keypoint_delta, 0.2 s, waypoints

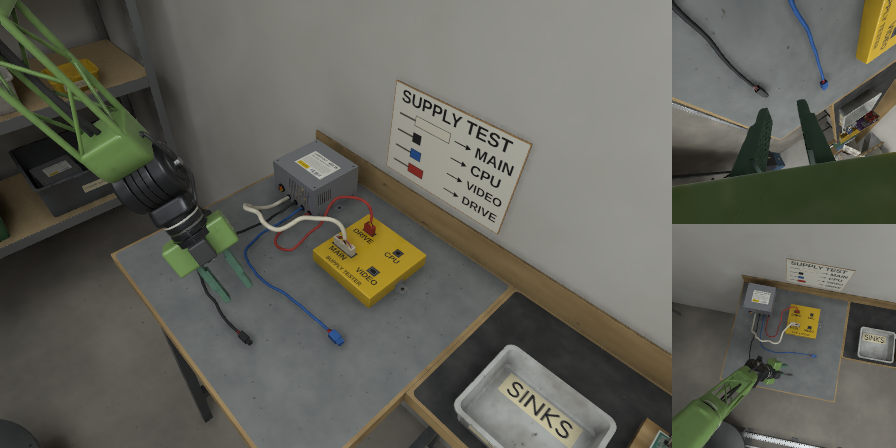R -158 635 482, 49 83 -26, 82 -34 47, 33. Base. Camera 727, 1 69 72, 100 -2 0

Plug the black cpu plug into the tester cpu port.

R490526500504479465497497483 B500500500
